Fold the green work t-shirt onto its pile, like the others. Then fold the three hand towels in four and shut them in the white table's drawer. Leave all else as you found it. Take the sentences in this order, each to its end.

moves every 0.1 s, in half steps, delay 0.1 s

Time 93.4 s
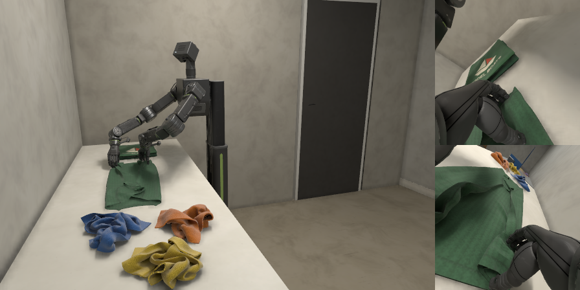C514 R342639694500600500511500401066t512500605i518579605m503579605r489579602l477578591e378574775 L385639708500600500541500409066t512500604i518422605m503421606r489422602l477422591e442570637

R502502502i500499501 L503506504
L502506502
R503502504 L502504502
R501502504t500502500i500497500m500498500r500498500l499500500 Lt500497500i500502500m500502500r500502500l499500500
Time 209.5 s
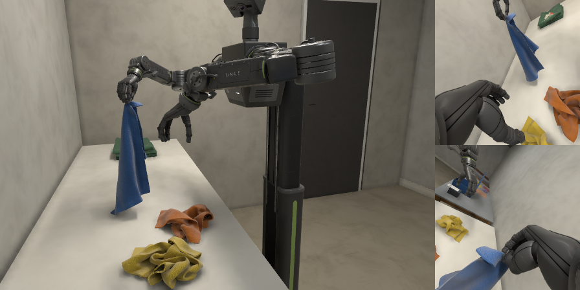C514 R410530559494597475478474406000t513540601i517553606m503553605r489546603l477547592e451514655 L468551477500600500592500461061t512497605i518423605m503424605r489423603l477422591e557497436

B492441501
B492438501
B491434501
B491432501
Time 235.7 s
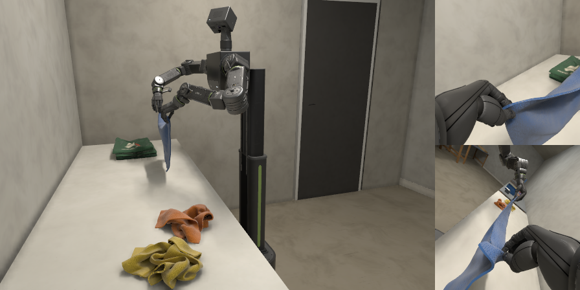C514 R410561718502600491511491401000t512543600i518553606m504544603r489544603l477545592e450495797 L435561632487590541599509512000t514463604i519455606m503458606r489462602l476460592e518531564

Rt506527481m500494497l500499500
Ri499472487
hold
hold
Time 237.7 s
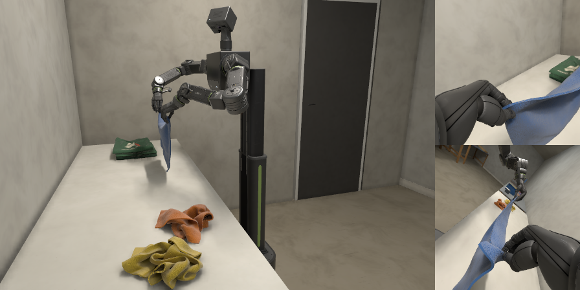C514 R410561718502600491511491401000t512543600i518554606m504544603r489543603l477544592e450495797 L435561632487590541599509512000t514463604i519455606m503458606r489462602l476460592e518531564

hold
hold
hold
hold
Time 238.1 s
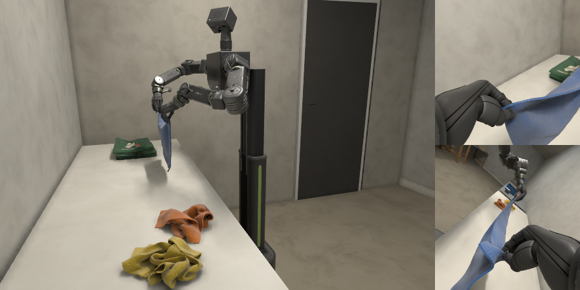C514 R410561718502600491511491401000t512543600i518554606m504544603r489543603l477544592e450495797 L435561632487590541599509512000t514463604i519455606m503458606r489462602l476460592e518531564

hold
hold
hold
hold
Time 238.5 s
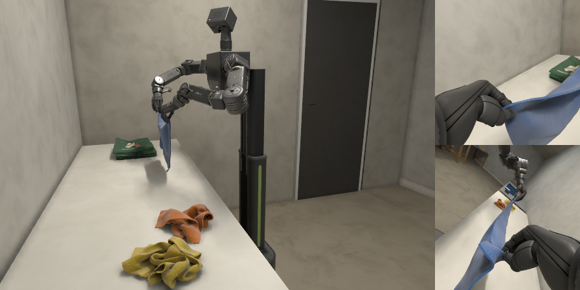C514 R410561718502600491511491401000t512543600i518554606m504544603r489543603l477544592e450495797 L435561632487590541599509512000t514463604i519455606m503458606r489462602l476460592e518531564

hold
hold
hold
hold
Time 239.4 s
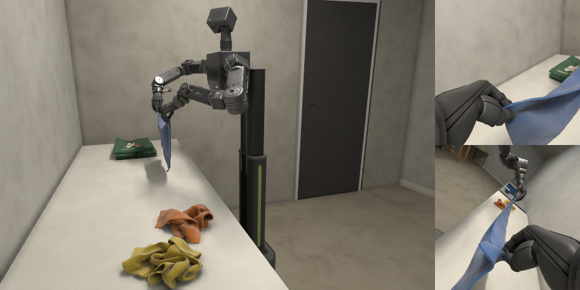C514 R410561718502600491511491401000t512543600i518554606m504544603r489543603l477544592e450495797 L435561632487590541599509512000t514463604i519455606m503458606r489462602l476460592e518531564

R502518502500502502500 L504514497498500498500
R500534502502504502500 L503526495
R498546502502506502500 L501534496497500496500
R494558503504508501500 L499542494497500496500
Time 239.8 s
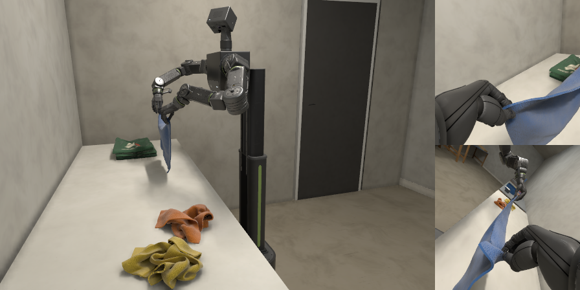C514 R409563718501600492511491401000t512543600i518554606m504544603r489543603l477544592e450495797 L435563631488591540599508512000t514463604i519455606m503458606r489462602l476460592e519532564

R493564503504510501500 L494550491495500495500
R488568500505512503500 L492554489495500495500
R485566499505512503500 L488556488495500493500t505462474
R478562494504512501500 L477554486495500493500
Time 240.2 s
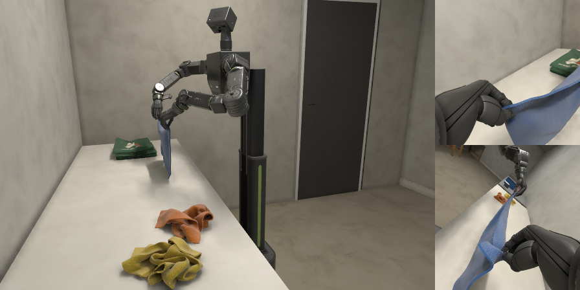C514 R408574719500600494505494400000t512543600i518554606m504544603r489543603l477544592e447497794 L434571630490592538599506511000t514463604i519455606m503458606r489462602l476460592e519534565

R470558492506514501500 L464554484496500491500
R459554490506514501500 L450552483496498489500
R453550487506516501500 L441552481497498486500e445516521
R450548485506516501500 L437550482497500486500
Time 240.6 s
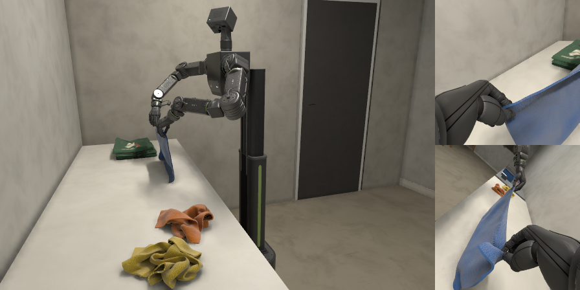C514 R403584718500600497498497400000t512543600i518554606m504544603r489543603l477544592e441500789 L429580628495593536599501511000t514463604i519454607m503458606r489462602l476460592e515538568

R450548485504514501500 L439550481496500489500
R452546485504514501500 L441548481496500491500
R452546485502514502500 L441548481497500493500
R452544485500514502500 L444548482497500493500
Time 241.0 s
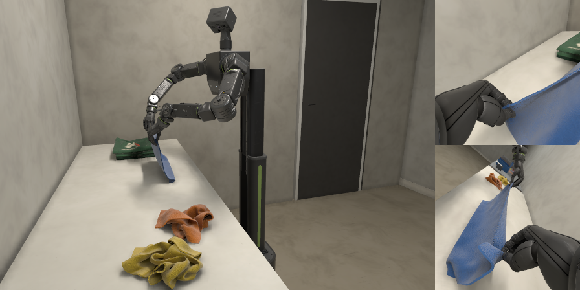C514 R394593716500600500489500401000t512543600i518554606m504544603r489543603l477544592e434504782 L418589625502594534599493511000t514463604i519454607m503458606r489462602l476460592e505540572

R450544485500512502500 L444548482497500493500
R450546485500512502500 L444548482497500493500
R452546485500512502500 L444550482497500493500
R454548484500514502500 L448552484497500493500
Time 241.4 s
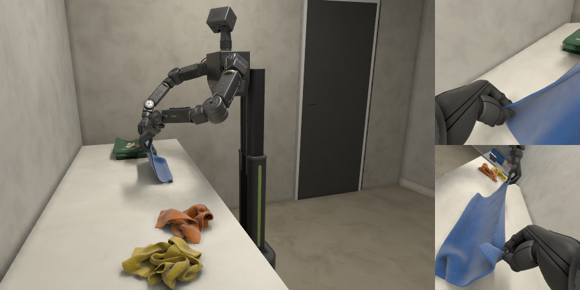C514 R385600713500600500482500402000t512543600i518554606m504544603r489543603l477544592e430510776 L409597622507594533599489511000t514463604i519454607m503458606r489462602l476460592e497543577

R455548486500514502500 L452554485497500494500
R457550486500512502500 L455554486495500495500
R461552487500512502500 L459556488493500495500
R467548488500510502500 L463552489
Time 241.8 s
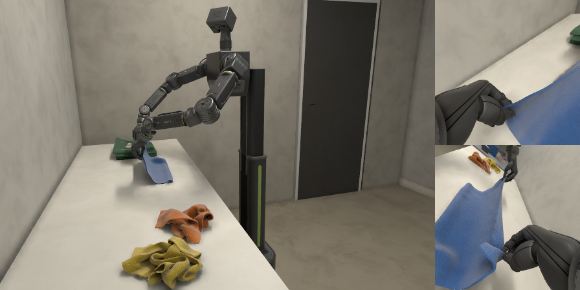C514 R377609711500600500475500403000t512543600i518554606m504544603r489543603l477544592e428518768 L400607619511594532598485511000t514463604i519454607m503458605r489462602l476460592e488544584

R472542491500510500500 L469546490493500497500
R480532494 L478536492
R487524494500506502500 L487528494496500499500
R493514497
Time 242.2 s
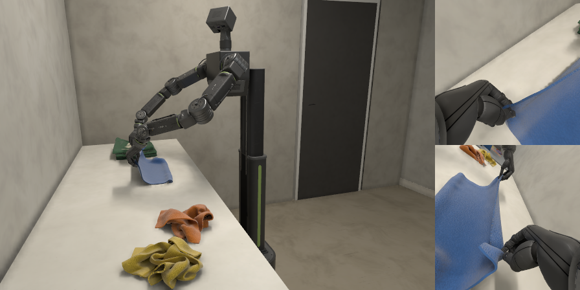C514 R372616709500600500470500405000t512543600i518554606m504544603r489543603l477544592e427526760 L394614617513595529598483511000t514462604i519454607m503458605r489462602l476460592e481545592

R500506498500502502500 L498506498
hold
hold
hold
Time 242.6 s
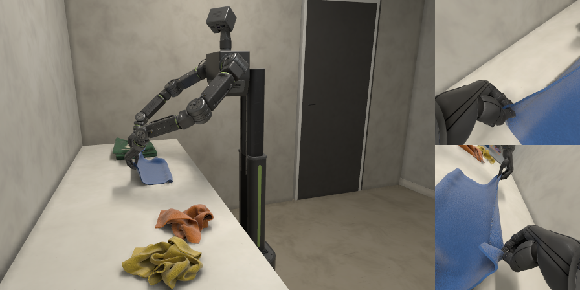C514 R371619709500600500468500405000t512543600i518554606m504544603r489543603l477544592e427528758 L393617617514595528598483511000t514462604i519454607m503458605r489462602l476460592e479546594

hold
hold
R500496500
hold
hold
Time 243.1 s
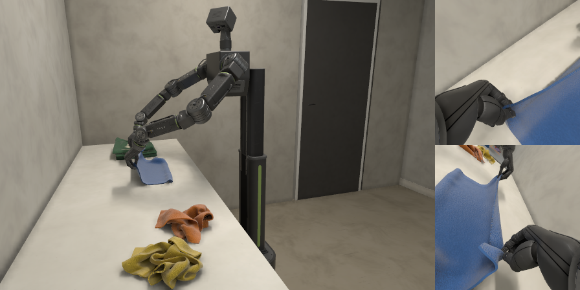C514 R371619709500600500468500405000t512543600i518554606m504544603r489543603l477544592e427528758 L393617617514595528598483511000t514462604i519454607m503458605r489462602l476460592e479546594

hold
hold
B507500500
B518500500
B529500500
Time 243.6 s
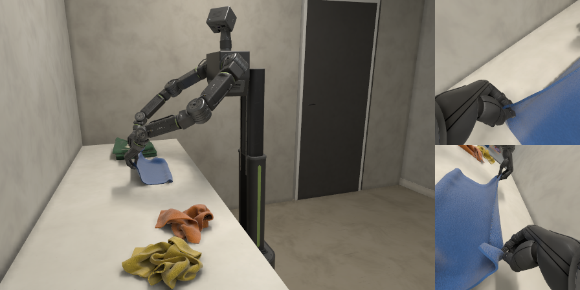C514 R370618708499600500468500405000t512543600i518554606m504544603r489543603l477544592e427528758 L392617617513595528598483511000t514462604i519454607m503458605r489462602l476460592e478546594

B537500500
B543500501
B543500501
R504496501 B538500500
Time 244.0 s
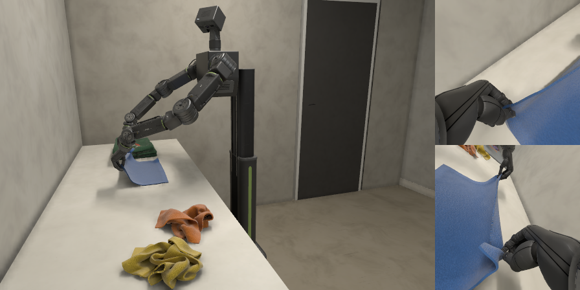C514 R353619703500600500469500405000t512543600i518554606m504544603r489543603l477544592e412529753 L375618611514595528598483512000t514462604i519454607m503458605r489462602l476460592e464546590

B530500500
L513492502 B519500500
hold
hold
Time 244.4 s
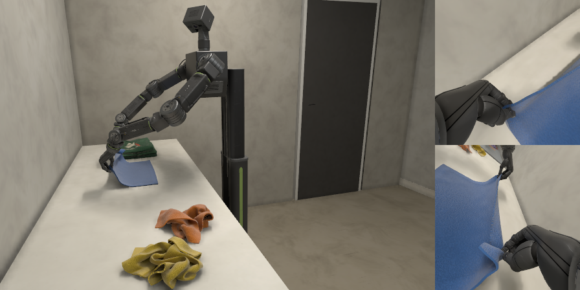C514 R342619699500600500469500405000t512543600i518554606m504544603r489543603l477544592e400528750 L364618608514595528598483511000t514462604i519454607m503458605r489462602l476460592e452546585

hold
hold
hold
hold
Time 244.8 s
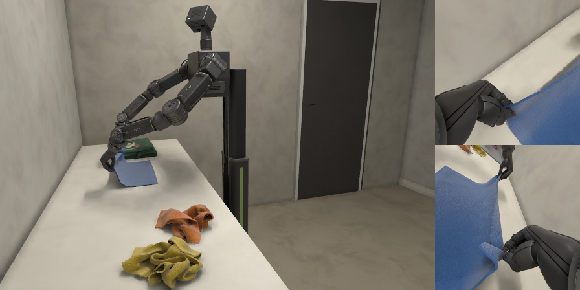C514 R343618700499600500469500405000t512543600i518554606m504544603r489543603l477544592e400528750 L366617608513595528598483511000t514462604i519454607m503458605r489462602l476460592e452546585

hold
hold
hold
hold
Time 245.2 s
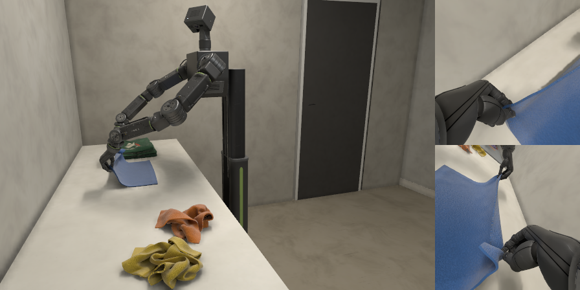C514 R343618700500600500469500405000t512543600i518554606m504544603r489543603l477544592e400528749 L365617608514595528598483511000t514462604i519454607m503458605r489462602l476460592e452546585

L502498500
hold
hold
hold
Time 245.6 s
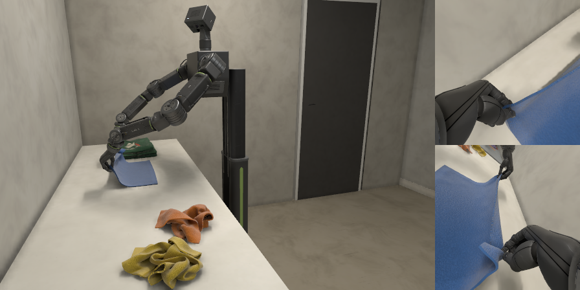C514 R343618700500600500469500405000t512543600i518554606m504544603r489543603l477544592e400528749 L365617608514595528598483511000t514462604i519454607m503458605r489462602l476460592e452546585

R511496502500498500500 L511496502498500502500
R517496503500494500500 L519494504499500506500
R525494505500490500500 L532492508498502511500
R532494508500484500500 L543490512499502515500
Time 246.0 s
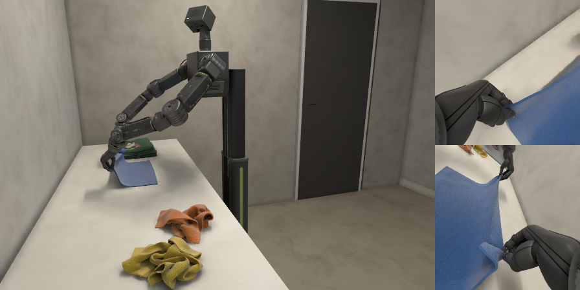C514 R344618700500600500470500405000t512543600i518554606m504544603r489543603l477544592e400528750 L366617608512596527598485512000t514462604i519454607m503458605r489462602l476460592e453546584

R541494512500480500500 L554490514499504518500
R548494515500476500500 L563490518498504521500
R552496514500474500500 L569492519498504523500
R554498516500474500500 L573494521498504523500
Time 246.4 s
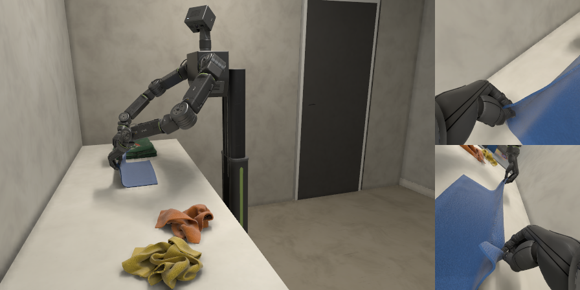C514 R349618702499600500480500402000t512543600i518554606m504544603r489543603l477544592e401527755 L373616610504596526599494510000t514462604i519454607m503458605r489462602l476460592e463549578

R554500516500474498500 L573498521499506525500
R554502516500476498500 L573504521498506523500
R554506514500476500500e507496517 L574508522498508523500
R554510514500476500500 L574514522500508522500
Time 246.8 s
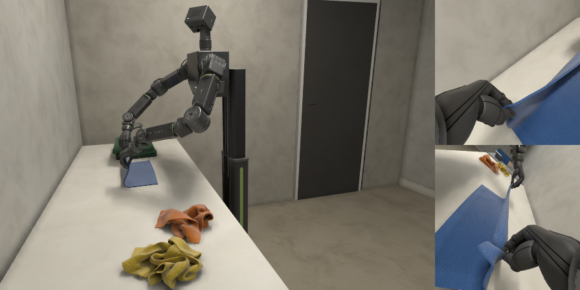C514 R359618705500600500496500400000t512543600i518554606m504544603r489543603l477544592e404526760 L386616614490596525599509507000t514462604i519454607m503458605r489462602l476460592e477553575

R552514516500476500500 L573518521500508522500
R550518517500474500500 L571520519500508522500
R550520515500474500500 L569524519500508522500
R550522515500474500500 L565528518500508522500
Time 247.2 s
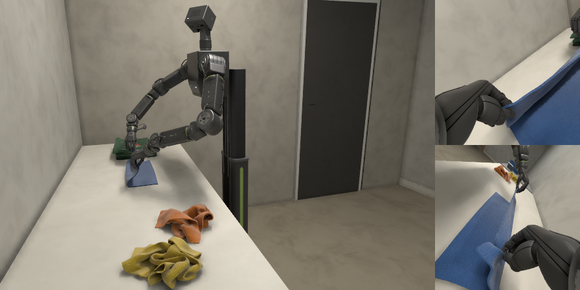C514 R367621707499600500510500401000t512543600i518554606m504544603r489543603l477544592e406526762 L397618618479594525598521502000t514462604i519454607m503458605r489462602l476460592e491556576

R548528515502472500500 L563536518500508522500
R546534516502472500500 L560542515500508522500
R541540514500470500500 L556548514500508522500
R537544511500472500500 L549552511500508522500
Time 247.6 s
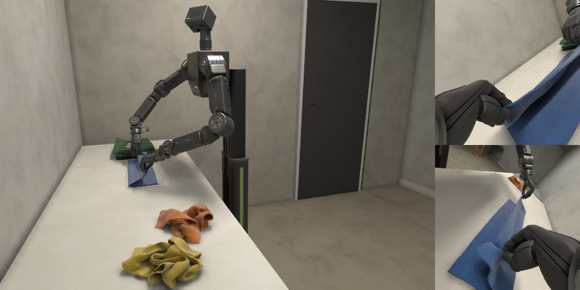C514 R375626710500600500526500403000t512543600i518554607m504544603r489543603l477544592e408529763 L407624621468591527594534498000t514462604i519454607m503458605r489462602l476460592e504560582

R528544507500476500500 L536550509499506518500
R519542504502482500500 L528548507501504514500
R513536502502486500500 L519540504500502510500
R509528502500490500500e497518474 L513530502502500508500
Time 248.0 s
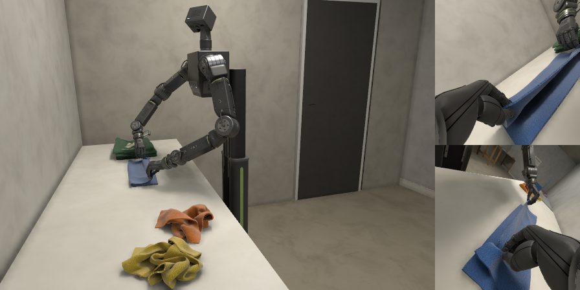C514 R379633711500600500538500408000t512543600i518554607m504544603r489543603l477544592e409534760 L412632622460587528590543495000t514462604i519454607m503459605r489462602l476460592e511564591

R504516501e497510482 L506518501
hold
hold
hold
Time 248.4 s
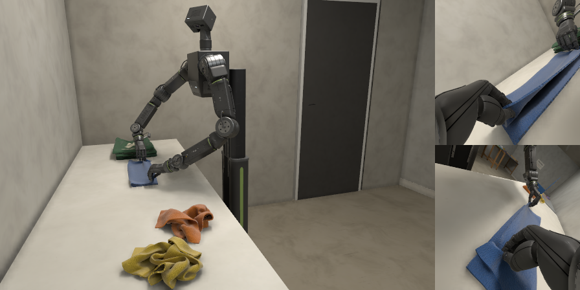C514 R380636711500600500542500409000t512543600i518554607m504544603r489543603l477544592e408537757 L413636622457586529589546495000t514462604i519454607m503459605r489462602l476460592e511566596

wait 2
R502500502t505523484i499474488m500495497r500501500l500501500 L506498499t504466478i496524488m501510494r500499501l500499500
R501500504t503510495i499482494m500499500r500503500l500503500 L508498500t502479489i497516493m501505496r500497501l500497500
R501500506502500500500t501488503i500497498m499508502r500507500l500508500 L510498500t499501499i498498499m500494499r500494499l500491500
R501498506t500474504i500507499m499515502r500517500l500516500 L510498500498500500500t498515501i499490499m500489499r500485501l500482501
Rt500468503i500511498m499516501r501514500l500515500 Lt498522500i497485498m500482499r500484500l500484500
